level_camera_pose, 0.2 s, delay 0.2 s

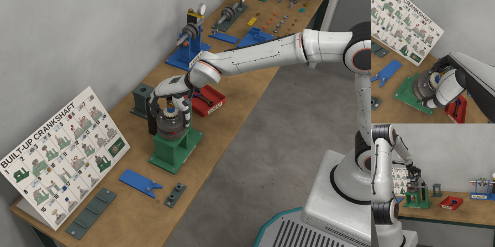R -52 905 889, 0 100 0, -87 0 50, 98, tips 21 4 177, 33 123 178, 8 123 177, -15 61 79, -31 60 72. Base. Camera 1111, 0 73 69, 100 0 0
R487726472500600500413500550098t500500500i500500500m500500500r500500500l500500500 B500500500

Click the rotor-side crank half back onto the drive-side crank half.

R488725472501600500413501550083t503548495i499480499m500479497l501500500
